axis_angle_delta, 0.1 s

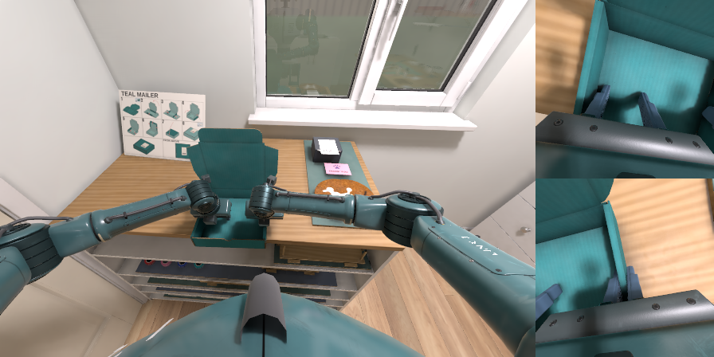R 510 -1 874, 43 -3 -90, -5 -100 1, 10. L 514 161 868, 36 -1 -93, -3 -100 0, 50. Base. Camera 109 -2 1424, 73 -1 -68, -1 -100 0

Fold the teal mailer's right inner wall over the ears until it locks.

right position: 0.0 -0.1 -1.1; rotation: -0.63 0.61 -0.48 0.8; gripper: 2.0
left position: -0.1 0.0 -0.7; rotation: -0.48 0.87 -0.10 0.7; gripper: 5.0
base: 0.0 0.0 0.0
